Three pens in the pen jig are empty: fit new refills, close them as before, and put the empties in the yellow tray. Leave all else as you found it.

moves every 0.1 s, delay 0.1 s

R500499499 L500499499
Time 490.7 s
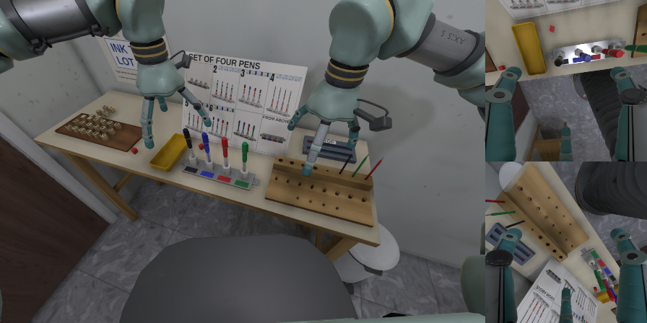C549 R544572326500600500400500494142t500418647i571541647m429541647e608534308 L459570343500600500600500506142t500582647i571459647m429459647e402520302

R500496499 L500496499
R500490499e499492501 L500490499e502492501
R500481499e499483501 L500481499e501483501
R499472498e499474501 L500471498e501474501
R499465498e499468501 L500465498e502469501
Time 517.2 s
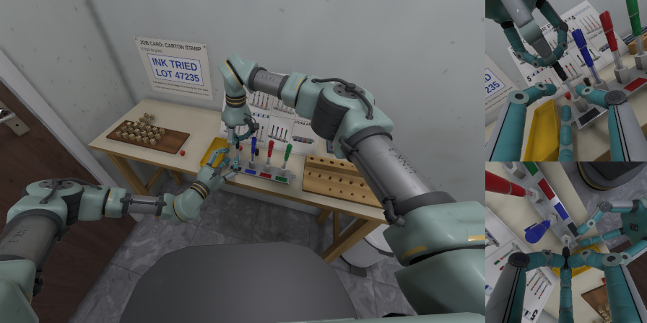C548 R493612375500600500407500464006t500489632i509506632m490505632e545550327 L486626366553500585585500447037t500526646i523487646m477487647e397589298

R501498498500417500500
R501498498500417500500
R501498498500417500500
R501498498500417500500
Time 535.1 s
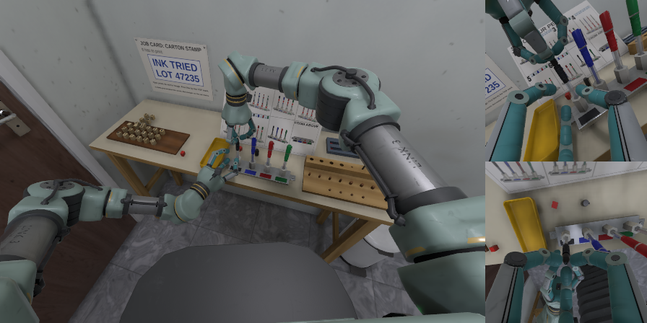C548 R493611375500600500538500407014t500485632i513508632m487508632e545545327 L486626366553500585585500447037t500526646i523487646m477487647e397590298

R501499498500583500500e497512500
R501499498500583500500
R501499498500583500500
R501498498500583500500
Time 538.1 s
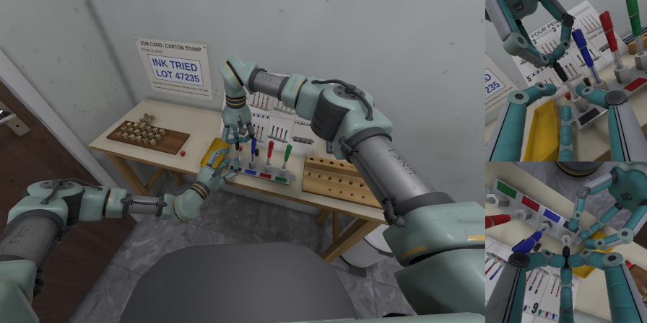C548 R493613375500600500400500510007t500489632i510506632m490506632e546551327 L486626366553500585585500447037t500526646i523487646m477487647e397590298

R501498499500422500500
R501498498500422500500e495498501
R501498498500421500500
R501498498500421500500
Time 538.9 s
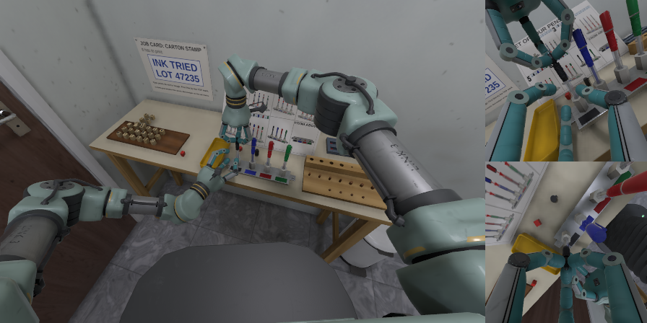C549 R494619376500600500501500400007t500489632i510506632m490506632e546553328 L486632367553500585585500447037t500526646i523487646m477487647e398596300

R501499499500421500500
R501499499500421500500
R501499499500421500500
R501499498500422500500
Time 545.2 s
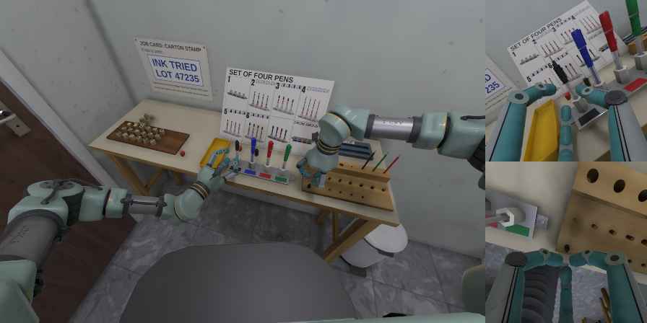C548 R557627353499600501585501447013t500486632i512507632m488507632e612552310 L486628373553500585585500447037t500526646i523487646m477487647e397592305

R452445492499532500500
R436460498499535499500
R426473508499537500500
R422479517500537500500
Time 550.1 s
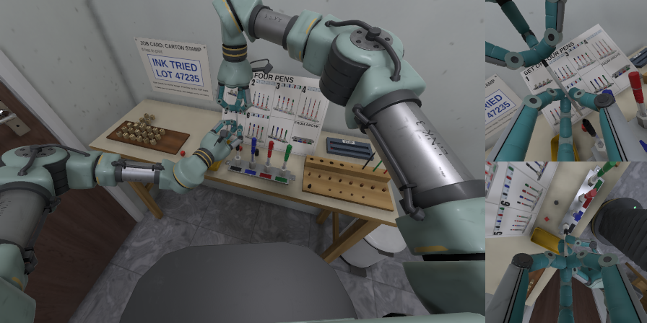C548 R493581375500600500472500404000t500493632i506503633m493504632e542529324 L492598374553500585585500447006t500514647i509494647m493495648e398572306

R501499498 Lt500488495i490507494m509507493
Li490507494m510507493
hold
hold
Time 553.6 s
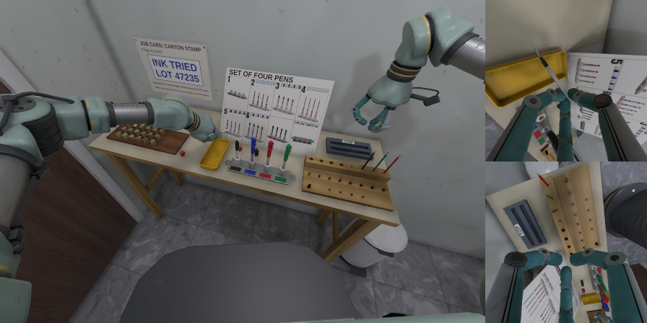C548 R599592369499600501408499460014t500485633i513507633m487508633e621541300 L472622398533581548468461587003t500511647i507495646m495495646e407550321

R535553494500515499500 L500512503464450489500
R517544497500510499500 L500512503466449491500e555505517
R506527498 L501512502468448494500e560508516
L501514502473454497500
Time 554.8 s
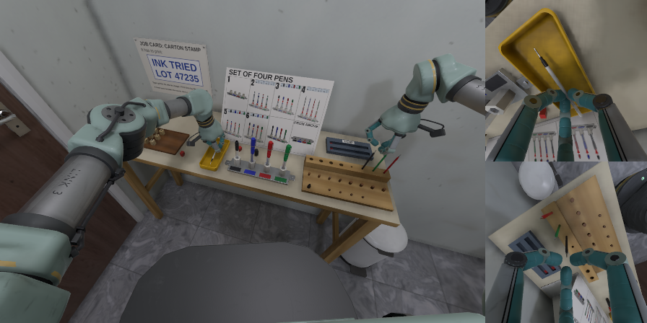C548 R610610368500600500403500476014t500485633i513507633m487508633e623550297 L472641399515598515405510530003t500511647i507495646m495495646e436561328

L499499497
hold
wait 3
R497498499 L497498497
hold
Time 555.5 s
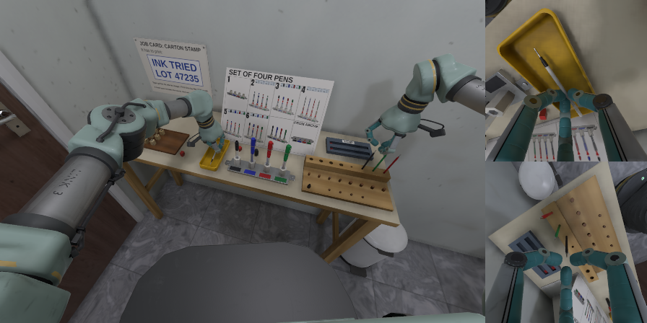C548 R610610368500600500403500476014t500485633i513507633m487508633e623550298 L472641399515598515405510530003t500511647i507495646m495495646e435561328

hold
L498498497
hold
hold
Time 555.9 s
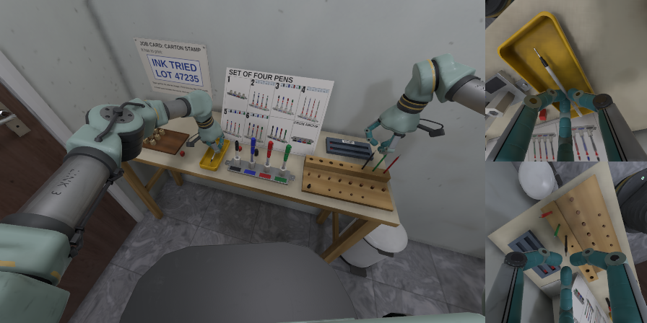C548 R610610368500600500403500476014t500485633i513507633m487508633e623550298 L471641399515598515405510530003t500511647i507495646m495495646e435561328

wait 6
R498506499 Lt500492496i493505496m507506495
R498514499 Lt500497499i498502499m502502499
R498519499 Lt500501500i501500500m499500500
R498520499 Lt500502500i502499500m498499500
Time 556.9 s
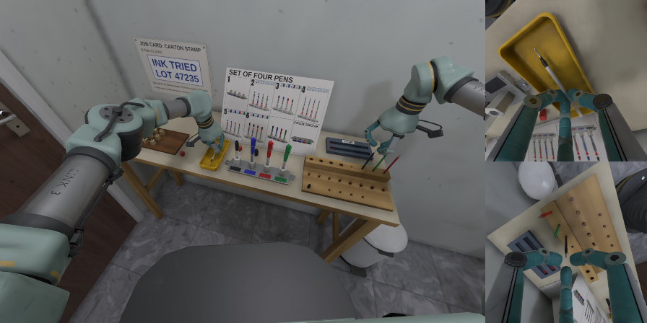C548 R610613368500600500403500476014t500485633i513507633m487508633e623551298 L471641399515598515405510530004t500512647i507494646m494494647e435561328

R499514498 Lt500503499i503499499m497499499
R499507498 Lt500504500i504498500m496498500
Lt500504499i505498500m493497500
Lt500501500
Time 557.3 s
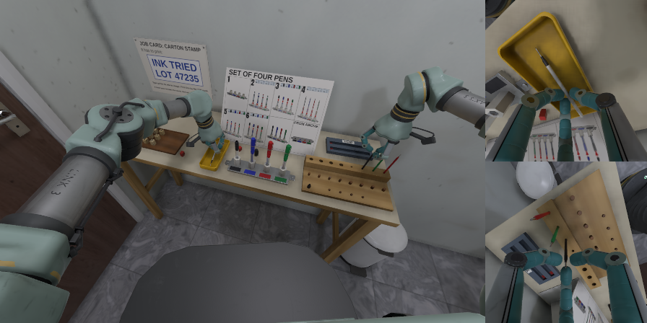C548 R610618368500600500403500476014t500485633i513507633m487508633e623553298 L471641399515598515405510530012t500516647i511493646m490493646e435561328

Li503499501m496499500
Rt500505500i495497500m504497500 Lt500499500
hold
Rt500505500i495497500m504497500
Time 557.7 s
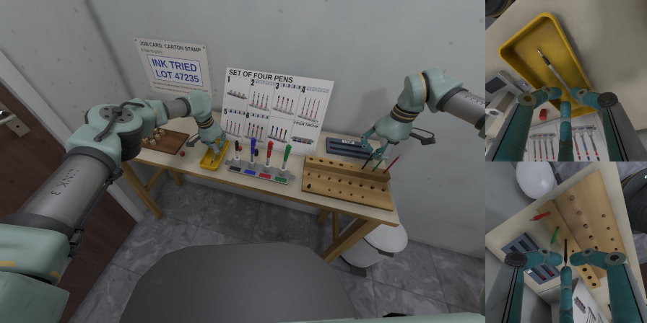C548 R610618368500600500403500476010t500487633i511506633m489506633e623553298 L471641399515598515405510530018t500517647i514491647m486491647e435561328

Rt500505500i495497500m505498500
Rt500505500i495497500m505498500
Rt500505500m505498500
Rt500502498i497498497m502498498
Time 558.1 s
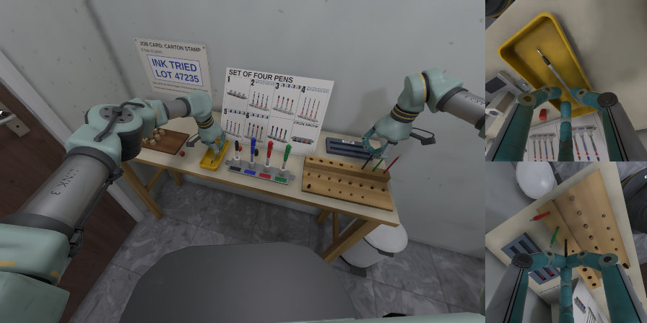C548 R610618368500600500403500476000t500492634i506504634m493504634e623553298 L471641399515598515405510530018t500516647i514491647m486491647e435561328

Rt500503496i495496494m505497495
Rt500505495i492495492m507495493
Ri493495493m506496494
hold
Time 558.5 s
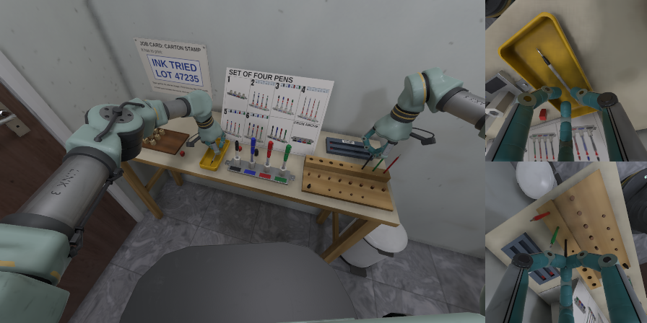C548 R610618368500600500403500476000t500492633i505504633m494504632e623553298 L471641399515598515405510530018t500516647i514491647m486491647e435561328

Rt500505496
hold
R499490499 L499489498t500508500i507496500m493496500
R499474499 L499473498500501500500t500510500i508496500m492496500
R498456500e496490504 L499463497506509503500t500508500e489471501
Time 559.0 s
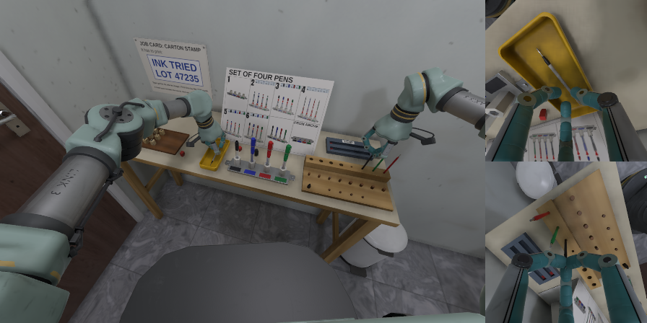C548 R610617368500600500403500476000t500492633i505504633m494504632e623552298 L471640399515598515405510530025t500521647i517490647m483490646e434559328

R497440500500499500500e494473506 L499465496515523509500
R489435508500498500500 L500474494523537516500
R478438520500496500500 L501481492527545521500
R460450529500496500500 L502485491527548526500
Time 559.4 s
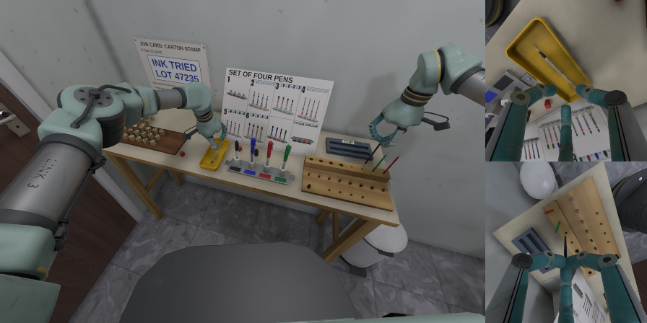C549 R609600362500600500403500475000t500492632i505504632m494503632e621544293 L471630391510596527415494553036t500526647i522487647m478487647e427548320

R442466531500495500500 L503486490527548529500e487482496
R428478527500496500500 L503488489526546532500e492487497
R419485520500496499500m505497496 L504488487525545535500e492498498
R415487514500496500500 L505487484525545534500e487502497
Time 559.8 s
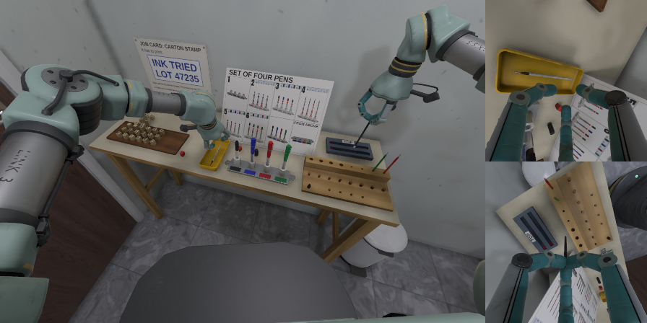C548 R591589379499600500405500470000t500492633i505504632m494503632e608538312 L471626397502586551459454579036t500526647i522487647m478487647e423542326

R414488510500495500500 L507487479525548530500
R413489508500495500500 L508488475525550526500
R413490507500495500500 L508491471526551524500
R412490507500496500500 L510494469528550525500e461522488
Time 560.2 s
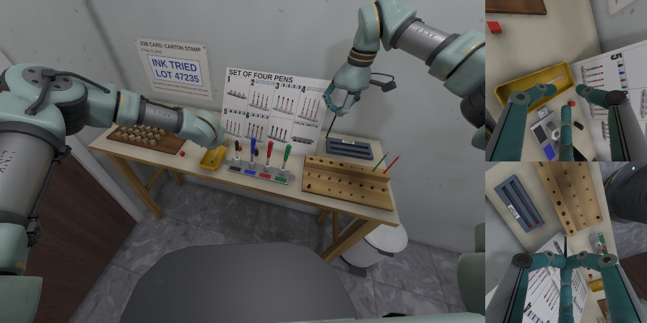C548 R565586383500600500406500465000t500492633i505504632m494503632e593536321 L474622391507570571519430568036t500526647i522487647m478487647e414543323

R413490507501496500500 L510497468531547527500e464530488
R413489507501496500500 L511498467534544529500e466541486
R414490507501496500500 L511499467537540530500e470543486
R414489506500496501500 L511500468541536531500e474549485
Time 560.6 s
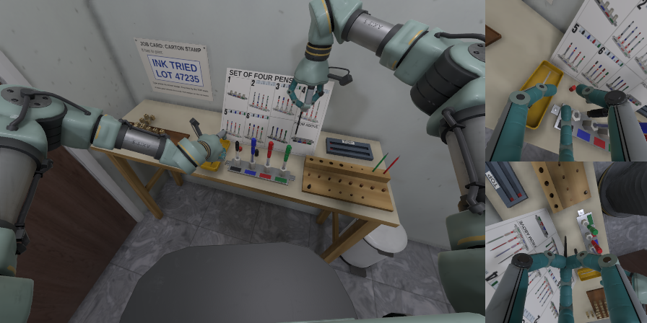C549 R539584379500600500408500461000t500492633i505504632m494503632e575534321 L478622375529551581565427522036t500526647i522487647m478487647e404553312

R414489503500495501500 L511500469544531531500e482550486
R415490496500495501500 L512505473546527532500e488554486
R417492486501495500500 L514511479548522533500e498556488
R428498480501496500500 L513517487546517530500e505555489
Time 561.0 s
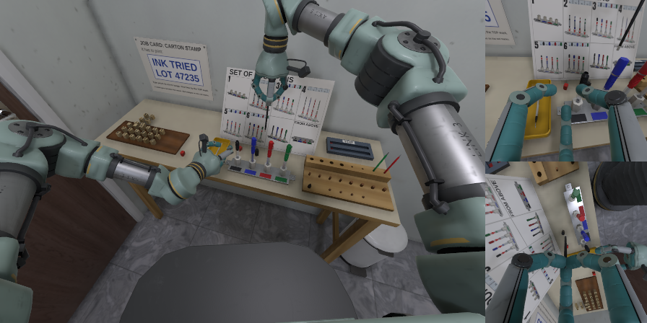C548 R511580388500600500410500457000t500492633i505504632m494503632e550532331 L482621373545524586584457468036t500526647i522487647m478487647e399568315

R445507478501497500500 L511521495539512524500e510550491
R466513483 L508519499527507517500e511537494
R483511489
Ri493494493m504497497 L503505500507501504500
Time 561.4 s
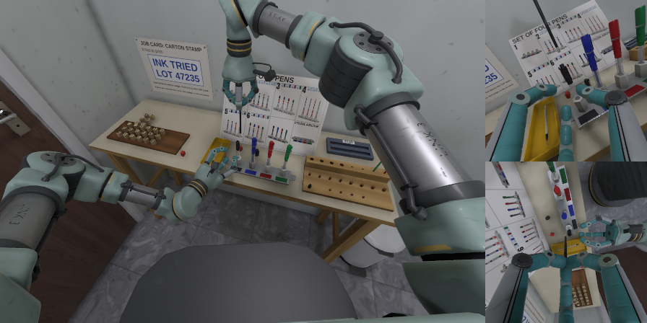C548 R494580376500600500412500453000t500492633i505504632m494503632e542532325 L485625365552502585585496448036t500526647i522487647m478487647e402580305

hold
hold
L501498499
hold
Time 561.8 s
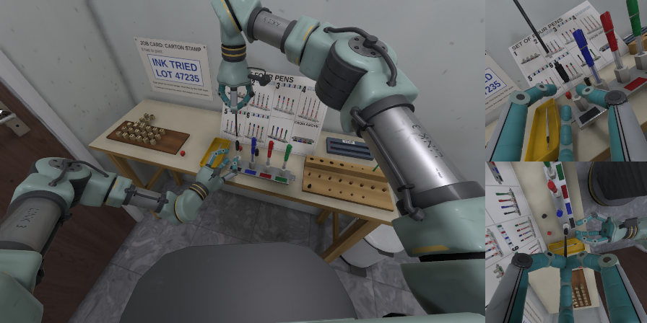C548 R492581375500600501412500453000t500492633i505504632m494503632e542532325 L485626365552500585585500448036t500526647i522487647m478487647e401580305

hold
hold
R504500498 L502498500
L503498501
R504500498
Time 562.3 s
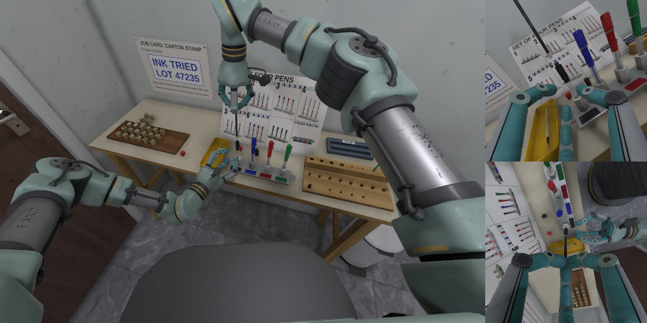C548 R493581375500600500412500453000t500492633i505504632m494503632e543532325 L485626365552500585585500448036t500526647i522487647m478487647e402580305

hold
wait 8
R501500497
R501502496
R501504496m503497498
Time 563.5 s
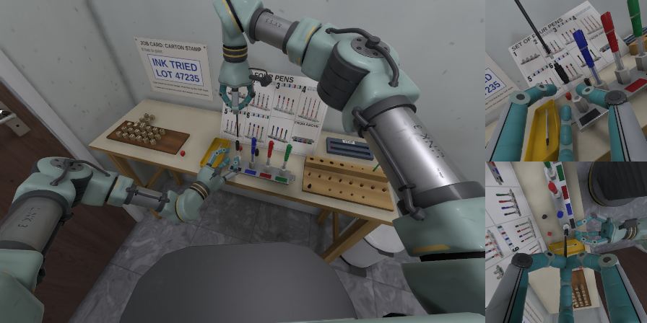C548 R493582375500600500412500453000t500492633i505504632m494503632e543532325 L486626366552500585585500448036t500526647i522487647m478487647e402580305

R501506497
R501506498
R501506498
R501504498
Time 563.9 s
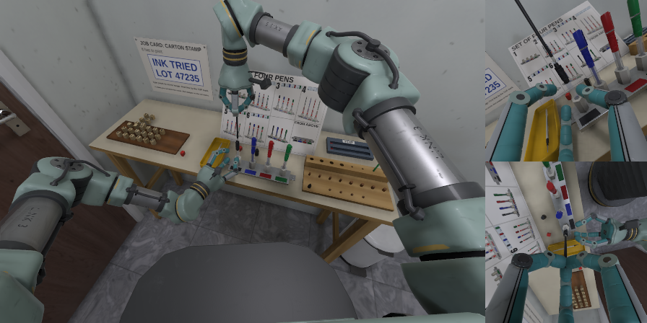C548 R493584374500600500412500453000t500492633i505504632m494503632e544534325 L486626366552500585585500448036t500526647i522487647m478487647e402580305

hold
hold
hold
R501516499
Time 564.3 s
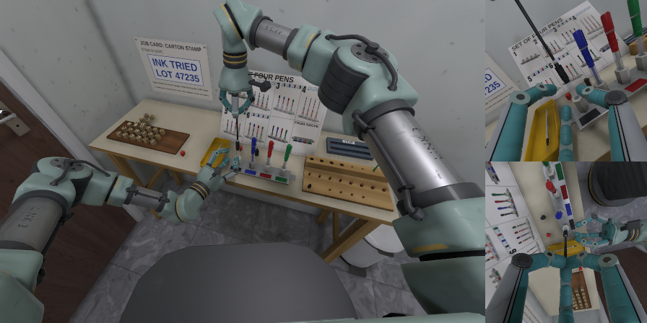C548 R493585374500600500412500453000t500492633i505504632m494503632e544534325 L486626366552500585585500448036t500526647i522487647m478487647e402580305

R501532499i493493492
R501548499
R501554499
R501553499
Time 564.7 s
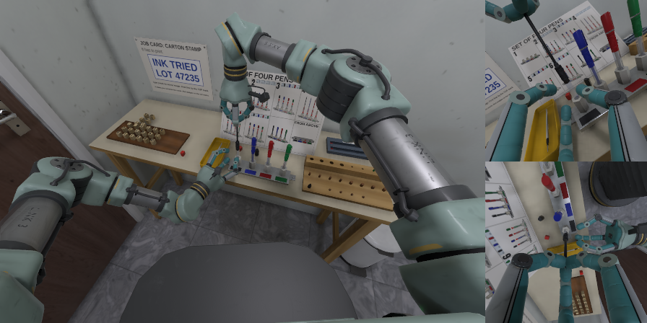C548 R493597375500600500412500453000t500492633i505503632m493503632e545542327 L486626366552500585585500448036t500526647i522487647m478487647e402580305

R501549498
R501539498
R501529498
R501516498
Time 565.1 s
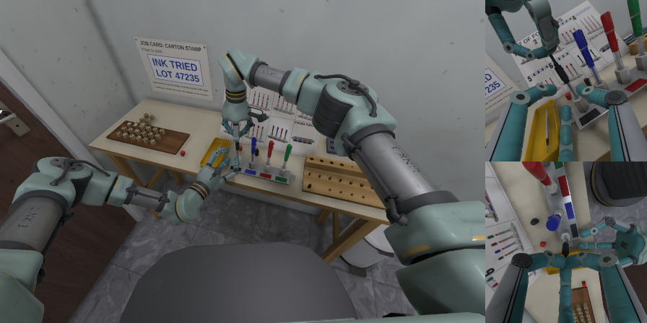C548 R493611375500600500412500453000t500492633i505503632m493503632e546551327 L486626366552500585585500448036t500526647i522487647m478487647e402580305

hold
R501502498
hold
hold
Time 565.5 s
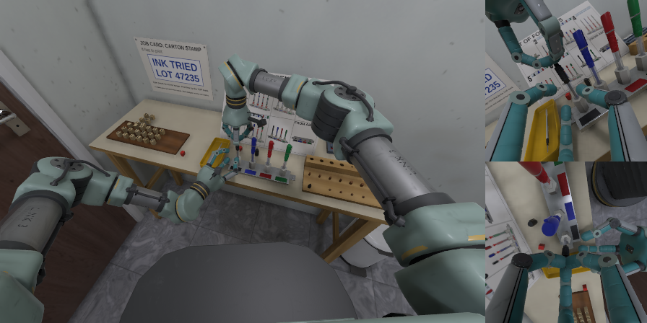C548 R493613374500600500412500453000t500492633i505503632m493503632e546553327 L486626366552500585585500448036t500526647i522487647m478487647e402580305

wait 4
R500498499
hold
hold
hold
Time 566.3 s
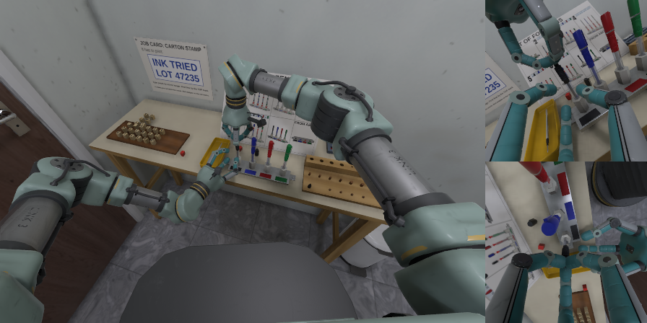C548 R493613375500600500412500453000t500492633i505503632m493503632e546553327 L486626366552500585585500448036t500526647i522487647m478487647e402580305

R501498498
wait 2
Rt500503498i496497496m502499500
Rt500500499i499500500m501500500
Rt500498500i501501500m499501500
Rt500497500i503501500m497501500
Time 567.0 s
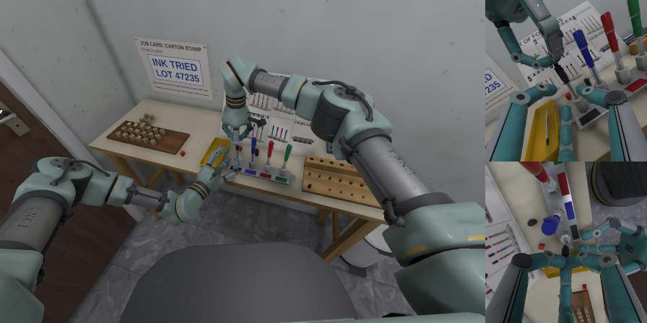C548 R493613375500600500412500453000t500491633i506503633m494503632e546553327 L486626366552500585585500448036t500526647i522487647m478487647e402580305

Rt500496500i504502500m496502500
Rt500495500i506503500m494503500
Ri505503500m496503500
hold
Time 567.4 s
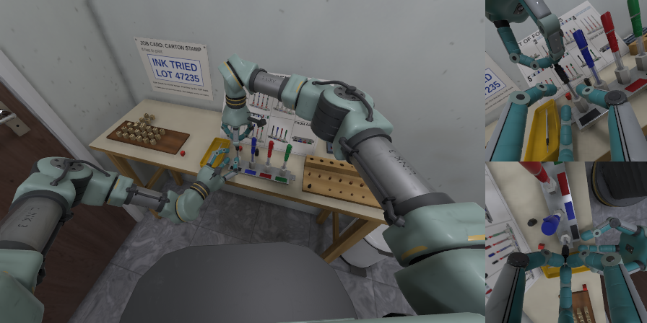C548 R493613375500600500412500453010t500486633i510506632m489506632e546553327 L486626366552500585585500448036t500526647i522487647m478487647e402580305

Rm499501501
hold
R501492498
R501481498
R510471495500492500500t500498500i502501500m498501500
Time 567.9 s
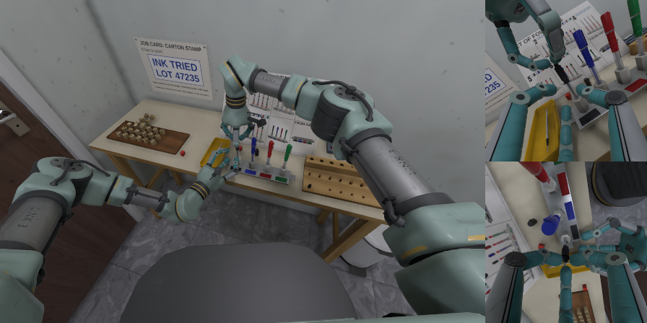C548 R493612375500600500412500453014t500485633i513507632m487507633e546552327 L486626366552500585585500448036t500526647i522487647m478487647e402580305

R526469488500480500500
R546474479500466500500
R563483472500456500500
R573491468499450500500
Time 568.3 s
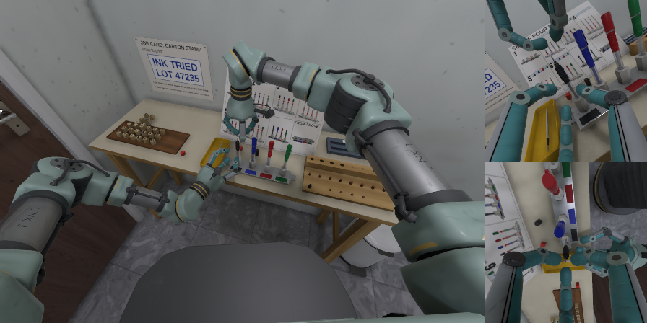C548 R501604371500600501424501435018t500483633i514508632m485508633e561545327 L486626366552500585585500448036t500526647i522487647m478487647e402580305

R577496465499447500500 L501499499
R577498464499446500500
R577499464499446499500
R577501465499446499500
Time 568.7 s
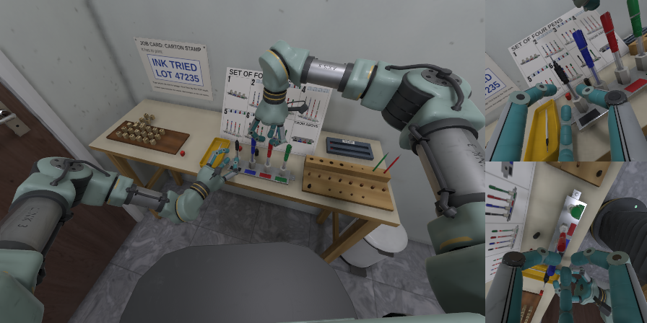C548 R525604368500600501470501404018t500483633i515508632m485508633e586544326 L486628373553500585585500447036t500526647i522487647m478487647e402582313

R576506465499446499500
R571517467499445500500
R562535471500445500500
R547552478500446500500
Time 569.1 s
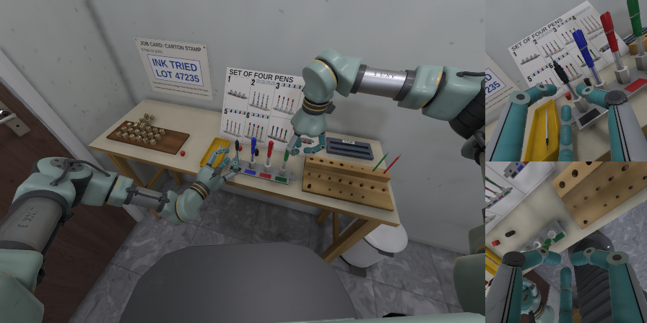C548 R548607357500600500528500404018t500483633i515508632m485508633e607544314 L486628373553500585585500447036t500526647i522487647m478487647e402582313

R530567485500446500500
R515568492500455500500
R506561496500470500500
R501544497
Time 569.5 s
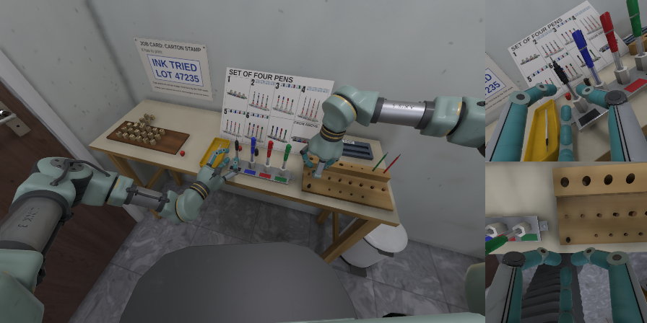C548 R558627353500600500574500433018t500483633i515508632m485508633e611553311 L486628373553500585585500447036t500526647i522487647m478487647e401582313

R500525498
R499511498
hold
hold
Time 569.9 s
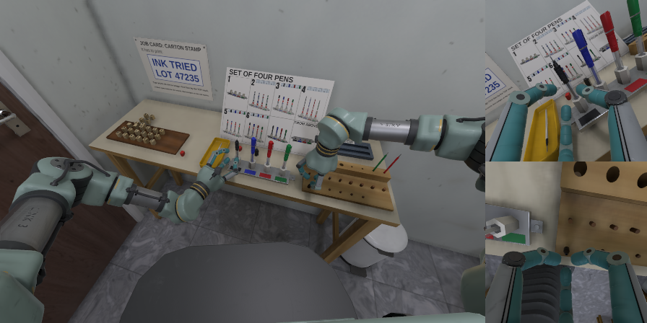C548 R558636353499600500579500439018t500483633i515508632m485508633e611556311 L486628373553500585585500447036t500526647i522487647m478487647e402582313

hold
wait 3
R498498500
hold
hold
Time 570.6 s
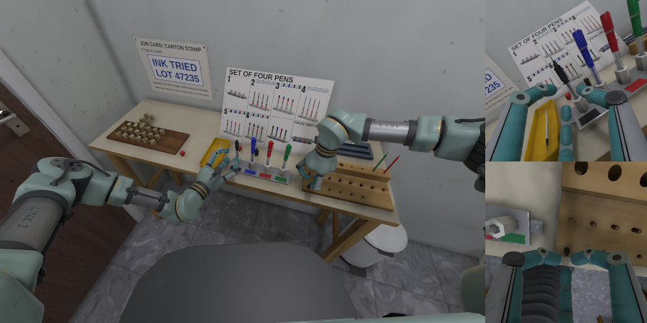C548 R558636353499600500579501439018t500483633i515508632m485508633e611557311 L486628373553500585585500447036t500526647i522487647m478487647e402582313

R499498499
hold
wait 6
R501508498
R501518496
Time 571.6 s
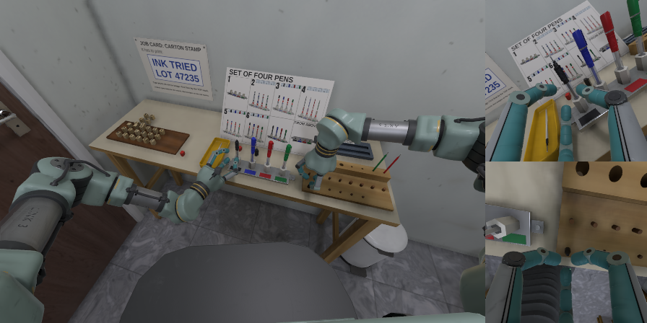C548 R557637353499600500579501439018t500483633i515508632m485508633e611557311 L486628373553500585585500447036t500526647i522487647m478487647e402582313

R502524496
R501524497
R500516498
hold
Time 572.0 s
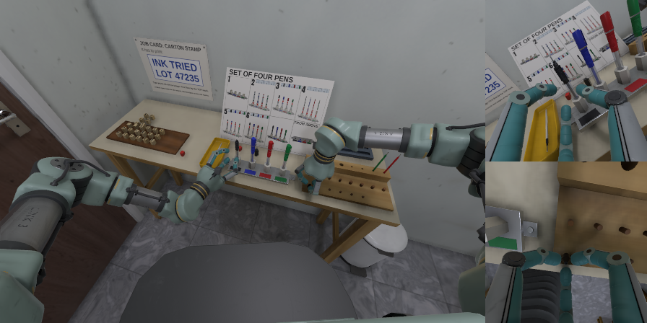C548 R558644352499600500579500439018t500483633i515508632m485508633e610561311 L486628373553500585585500447036t500526647i522487647m478487647e402582313

hold
hold
hold
Rt500506500i496498500m505498500
hold
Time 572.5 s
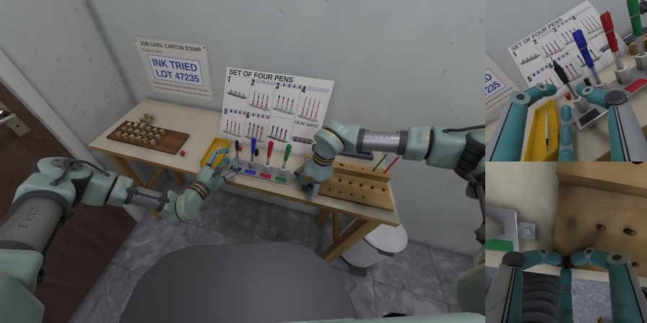C548 R558645352499600500579501439016t500484633i514508633m486508633e610561311 L486628373553500585585500447036t500526647i522487647m478487647e402582313

Rt500505500i496498500m505497500
Rt500505500i496498500m505497500
Rt500502498i497498498m503498497
Rt500505495i492495493m508495492
Rt500509492i487492488m513492488
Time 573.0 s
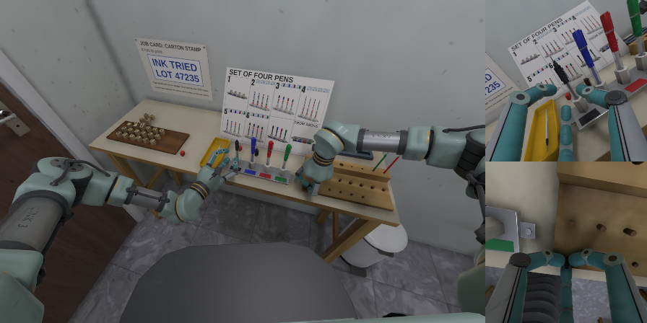C548 R558645352499600500579501439008t500489633i511506633m490506633e610561311 L486628373553500585585500447036t500526647i522487647m478487647e402582313

Ri487492489
hold
Ri488493491
Rm513493490
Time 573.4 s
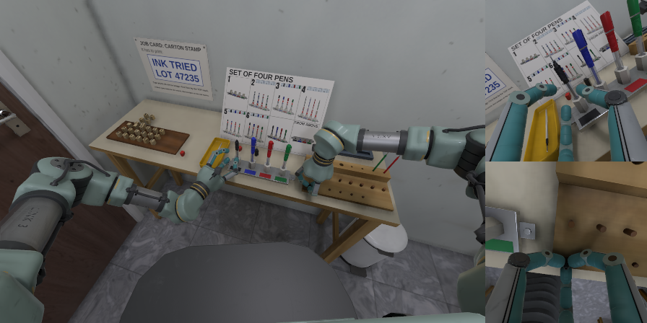C548 R558645352499600500579501439007t500489632i510506631m490505632e610561311 L486628373553500585585500447036t500526647i522487647m478487647e402582313

hold
hold
R500482499
R499463499500498499500
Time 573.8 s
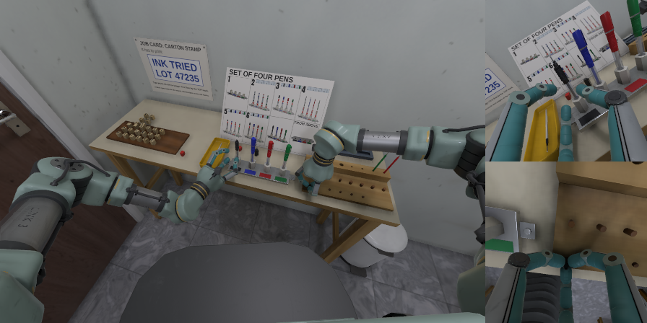C548 R558644352499600500579500439007t500489632i510506632m490506632e611561311 L486628373553500585585500447036t500526647i522487647m478487647e402582313

R498441499500491500500
R494429497500481500500
R482428494500468500500
R465435490500456500500
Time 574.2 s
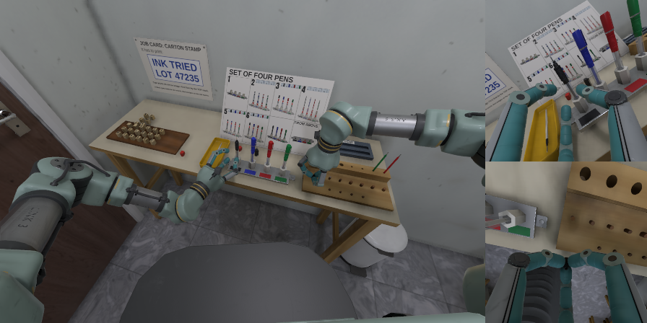C548 R557625352499600501588501453007t500489632i510506632m490506632e612550310 L486628373553500585585500447036t500526647i522487647m478487647e402582313

R446451494500449499500
R432466501500445499500
R424477512500444499500
R422481520499444500500
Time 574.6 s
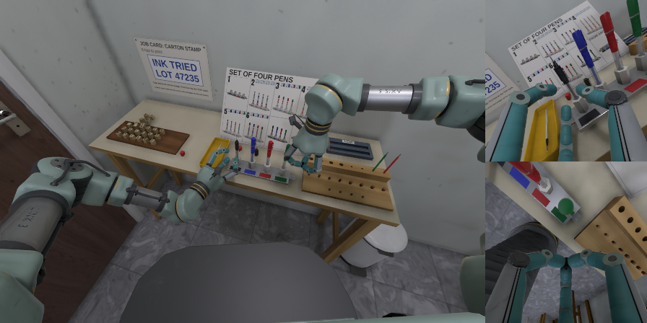C548 R538612352500600500600500508007t500489632i510506632m490506632e599540319 L486628373553500585585500447036t500526647i522487647m478487647e401582313

R423482527500444500500
R424483531500444500500
R426483535500444500500
R429483539500444501500
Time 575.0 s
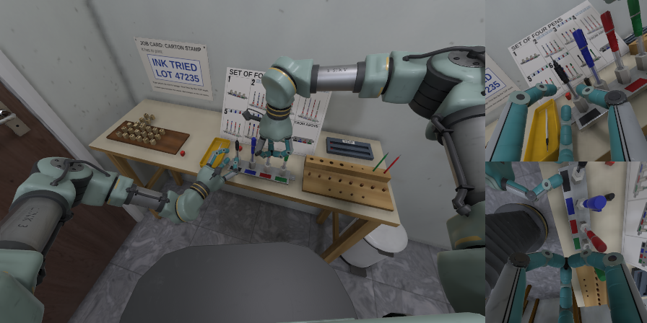C548 R515607362501600499578500563007t500489632i510506632m490506632e575535328 L486628373553500585585500447036t500526647i522487647m478487647e402582313

R437486544500446501500
R446489548501449501500
R461500543501456501500
R474514533501465501500
